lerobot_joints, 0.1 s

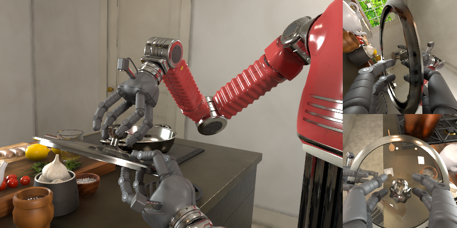R joints 34 33 -25 121 -130 86 -83, 536 -146 226, 53 43 -73, 63 -78 0, 51, tips 18 -34 146, 18 33 147, -18 36 146, -18 -36 146. L joints 7 -6 -7 90 -80 62 -117, 496 -56 181, 33 -89 30, -50 10 86, 18, tips 19 17 146, 18 -18 146, -18 -17 146, -18 17 146. Torso joints 616. Camera 589 512 379, -25 -95 -17, -97 25 4
{"right_j1.pos": 33.7, "right_j2.pos": 33.5, "right_j3.pos": -24.5, "right_j4.pos": 120.7, "right_j5.pos": -130.4, "right_j6.pos": 85.8, "right_j7.pos": -83.0, "right_grip.pos": 41, "right_thumb_x.pos": 18.3, "right_thumb_y.pos": -33.7, "right_thumb_z.pos": 146.5, "right_index_x.pos": 18.4, "right_index_y.pos": 33.4, "right_index_z.pos": 146.6, "right_middle_x.pos": -18.4, "right_middle_y.pos": 35.7, "right_middle_z.pos": 146.5, "right_ring_x.pos": -18.4, "right_ring_y.pos": -35.6, "right_ring_z.pos": 146.4, "left_j1.pos": 6.7, "left_j2.pos": -6.4, "left_j3.pos": -7.1, "left_j4.pos": 90.0, "left_j5.pos": -79.7, "left_j6.pos": 61.6, "left_j7.pos": -116.8, "left_grip.pos": 14, "left_thumb_x.pos": 18.5, "left_thumb_y.pos": 16.6, "left_thumb_z.pos": 146.3, "left_index_x.pos": 18.4, "left_index_y.pos": -17.5, "left_index_z.pos": 146.0, "left_middle_x.pos": -18.4, "left_middle_y.pos": -17.1, "left_middle_z.pos": 145.7, "left_ring_x.pos": -18.4, "left_ring_y.pos": 17.0, "left_ring_z.pos": 146.0, "t1.pos": 616.2}

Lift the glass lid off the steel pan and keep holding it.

{"right_j1.pos": 33.7, "right_j2.pos": 33.7, "right_j3.pos": -24.4, "right_j4.pos": 121.1, "right_j5.pos": -130.1, "right_j6.pos": 86.0, "right_j7.pos": -82.8, "right_grip.pos": 50, "right_thumb_x.pos": 18.3, "right_thumb_y.pos": -40.7, "right_thumb_z.pos": 146.5, "right_index_x.pos": 18.4, "right_index_y.pos": 40.4, "right_index_z.pos": 146.6, "right_middle_x.pos": -18.4, "right_middle_y.pos": 40.7, "right_middle_z.pos": 146.5, "right_ring_x.pos": -18.4, "right_ring_y.pos": -40.6, "right_ring_z.pos": 146.4, "left_j1.pos": 6.8, "left_j2.pos": -6.9, "left_j3.pos": -6.8, "left_j4.pos": 89.4, "left_j5.pos": -78.5, "left_j6.pos": 62.1, "left_j7.pos": -118.2, "left_grip.pos": 3, "left_thumb_x.pos": 18.4, "left_thumb_y.pos": -6.6, "left_thumb_z.pos": 134.8, "left_index_x.pos": 18.4, "left_index_y.pos": 16.8, "left_index_z.pos": 127.5, "left_middle_x.pos": -18.4, "left_middle_y.pos": 16.7, "left_middle_z.pos": 127.7, "left_ring_x.pos": -18.4, "left_ring_y.pos": -17.0, "left_ring_z.pos": 127.7, "t1.pos": 616.4}
